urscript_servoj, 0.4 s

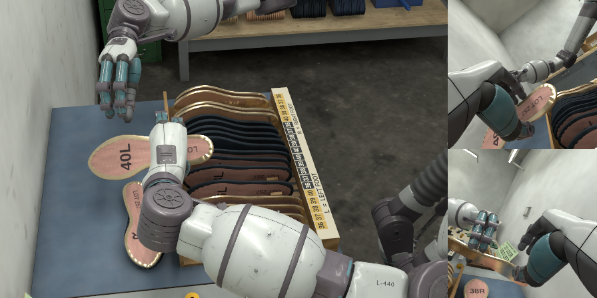R joints 73 33 -49 86 125 -45 -58, 782 32 211, 5 74 -67, 26 64 72, 36, tips 22 30 153, 30 86 155, 6 86 154. L joints 62 44 -39 90 135 -65 -78, 692 118 173, 0 -73 -68, 1 68 -73, 51, tips 22 -20 153, 30 -92 155, 6 -90 154. Torso joints 478. Base. Camera 712 1062 993, -10 -75 -66, -99 12 1
servoj([1.2758, 0.5742, -0.8505, 1.4951, 2.1754, -0.7843, -1.0085]) # right
rq_move(177) # right
set_thumb([0.022, 0.030, 0.153]) # right
set_index([0.030, 0.086, 0.155]) # right
set_middle([0.006, 0.086, 0.154]) # right
servoj([1.0855, 0.7705, -0.6751, 1.5631, 2.3564, -1.1409, -1.3671]) # left
rq_move(146) # left
set_thumb([0.022, -0.020, 0.153]) # left
set_index([0.030, -0.092, 0.155]) # left
set_middle([0.006, -0.090, 0.154]) # left
set_torso([0.478])
set_base([0.000, 0.000, 0.0000])

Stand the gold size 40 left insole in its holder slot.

servoj([1.2744, 0.5439, -0.8710, 1.4697, 2.1599, -0.7717, -1.0142]) # right
rq_move(200) # right
set_thumb([0.022, 0.034, 0.153]) # right
set_index([0.030, 0.079, 0.155]) # right
set_middle([0.006, 0.081, 0.154]) # right
servoj([1.0860, 0.7705, -0.6745, 1.5623, 2.3576, -1.1418, -1.3667]) # left
rq_move(178) # left
set_thumb([0.024, -0.042, 0.150]) # left
set_index([0.030, -0.074, 0.151]) # left
set_middle([0.006, -0.085, 0.153]) # left
set_base([0.000, 0.000, -0.0004])
